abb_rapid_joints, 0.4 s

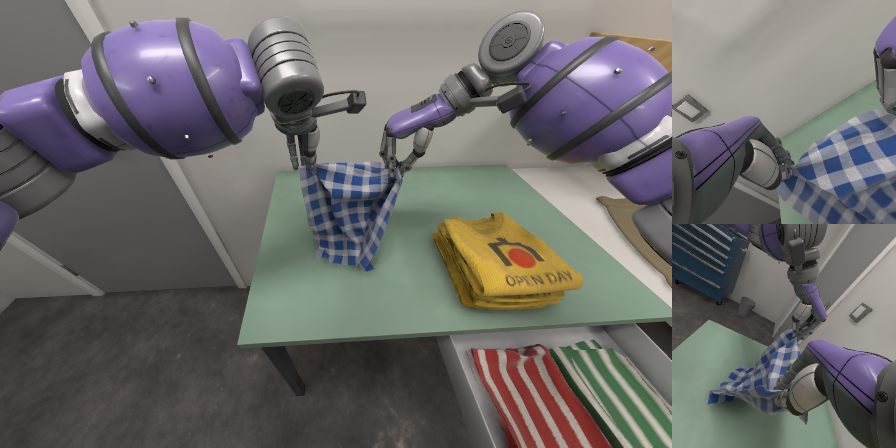R joints 111 40 -60 81 103 -80 -39, 575 -121 1011, 1 6 -100, 21 98 6, 0, tips 16 40 124, 22 52 126, 3 50 126, -13 47 121. L joints 125 29 -83 101 53 -89 78, 601 55 1010, 10 1 -100, -99 -14 -10, 0, tips 17 -46 122, 23 -53 126, 6 -49 124, -13 -47 122. Torso joints 367. Base. Head 0 45. Camera 186 0 1249, 71 0 -71, 0 -100 0
T_ROB_R: MoveAbsJ [110.6,40.0,-59.7,80.7,103.5,-80.5,-38.9], vmax, fine, tool0;
T_ROB_R: g_MoveTo 0.0;
T_ROB_R: Set_thumb [15.6,39.9,124.1];
T_ROB_R: Set_index [22.1,52.2,126.2];
T_ROB_R: Set_middle [2.7,49.7,125.9];
T_ROB_R: Set_ring [-13.0,47.3,121.5];
T_ROB_L: MoveAbsJ [124.6,28.6,-83.1,100.6,53.0,-89.4,77.9], vmax, fine, tool0;
T_ROB_L: g_MoveTo 0.0;
T_ROB_L: Set_thumb [16.9,-45.6,122.2];
T_ROB_L: Set_index [23.1,-53.5,125.8];
T_ROB_L: Set_middle [5.5,-49.3,124.4];
T_ROB_L: Set_ring [-12.6,-47.0,121.9];
Set_torso [367.4];
Set_base [0.0,0.0,0.0];
Set_head [-0.1,44.9];

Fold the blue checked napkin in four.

T_ROB_R: MoveAbsJ [111.4,42.9,-58.3,88.5,103.9,-79.9,-31.3], vmax, fine, tool0;
T_ROB_R: Set_thumb [20.2,74.5,105.6];
T_ROB_R: Set_index [18.2,28.2,113.9];
T_ROB_R: Set_middle [5.0,38.8,119.5];
T_ROB_R: Set_ring [-13.0,47.2,121.4];
T_ROB_L: MoveAbsJ [127.3,32.7,-81.4,109.8,56.7,-93.2,79.5], vmax, fine, tool0;
T_ROB_L: Set_thumb [19.2,-72.6,107.2];
T_ROB_L: Set_index [18.8,-32.8,115.6];
T_ROB_L: Set_middle [5.1,-40.5,119.6];
T_ROB_L: Set_ring [-12.6,-46.9,121.9];
Set_torso [368.3];
Set_base [0.1,0.0,0.0];
